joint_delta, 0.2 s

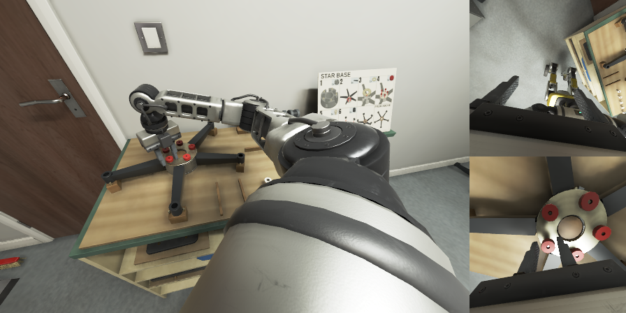R joints 63 52 -57 91 -107 101 48, 479 -304 82, 0 0 -100, -25 -97 0, 35. L joints 169 40 -124 90 -34 115 -136, 295 235 485, 0 0 -100, 0 -100 0, 110. Torso joints 370. Base. Head -60 42. Camera 82 -72 450, 37 -64 -67, -87 -50 0

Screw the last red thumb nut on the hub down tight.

R515505479498510490206500 B500500500 E500500
